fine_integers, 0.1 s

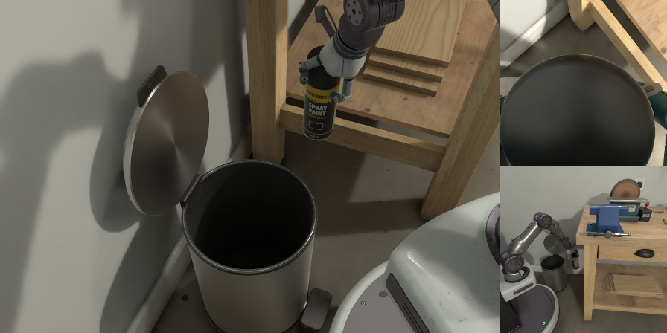R 517 41 479, 38 3 -92, -38 -90 -19, 59, tips 0 -42 123, 34 20 123, -23 13 122. Camera -79 404 1086, 60 -20 -78, -37 -93 -4
51716,4084,47894,-29016,6378,-5683,5873,0,-4246,12300,3386,1955,12289,-2306,1332,12173

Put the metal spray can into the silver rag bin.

49798,8079,51631,-29125,4967,-5434,4377,0,-2175,11928,586,255,11193,-9,133,11071
